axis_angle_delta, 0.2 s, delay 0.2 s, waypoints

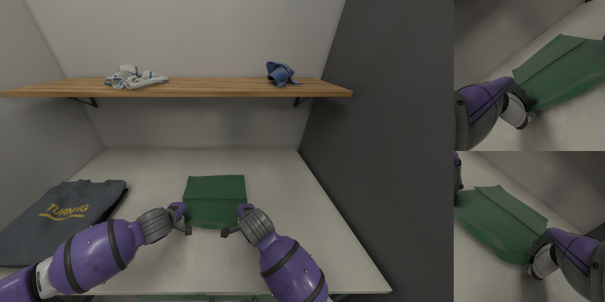R 476 -60 815, 5 0 -100, 100 1 5, 4, tips 15 41 122, 21 59 124, 4 59 124, -13 57 122. L 482 168 817, 6 -1 -100, -100 0 -6, 4, tips 16 -43 120, 20 -61 125, 4 -63 125, -13 -58 122. Base. Head 0 34. Camera 154 0 1379, 83 0 -56, 0 -100 0

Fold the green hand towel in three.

right position: -0.1 -0.1 -0.3; rotation: 0.00 1.00 -0.01 0.8; gripper: 0.0; thumb: 0.3 2.2 -1.0; index: -0.1 -1.6 -0.6; middle: 0.0 -0.7 -0.2; ring: 0.0 -0.1 0.0
left position: -0.2 0.1 -0.4; rotation: 0.28 0.91 0.30 1.5; gripper: 0.0; thumb: 0.2 -1.7 -0.8; index: 0.0 1.7 -0.6; middle: 0.0 1.0 -0.3; ring: 0.0 0.2 0.0
base: 0.1 0.0 0.0
head: -0.1 0.0
